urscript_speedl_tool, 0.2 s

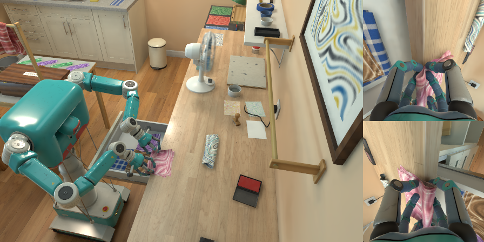R -162 1096 795, 71 71 -6, -38 45 81, 28, tips 0 -21 123, 21 0 123, 0 20 123, -20 0 123. L -138 1097 921, 67 71 -23, 68 -46 58, 12, tips 0 14 119, 11 0 118, 0 -11 119, -12 0 119. Base. Camera 2011, 0 69 73, 100 1 0

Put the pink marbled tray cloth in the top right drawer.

speedl(in_tool([0.000, 0.004, -0.006, 0.00, 0.00, 0.00]), a=5) # right
rq_move(225) # right
set_thumb([0.000, 0.034, -0.013]) # right
set_index([-0.056, 0.000, -0.025]) # right
set_middle([0.000, -0.053, -0.021]) # right
set_ring([0.058, 0.000, -0.021]) # right
speedl(in_tool([0.000, -0.002, 0.000, 0.00, 0.00, 0.00]), a=5) # left
rq_move(255) # left
set_thumb([0.000, -0.011, -0.001]) # left
set_index([-0.009, 0.000, -0.003]) # left
set_middle([0.000, 0.010, -0.002]) # left
set_ring([0.005, 0.000, -0.002]) # left
set_base([0.000, 0.000, 0.00])
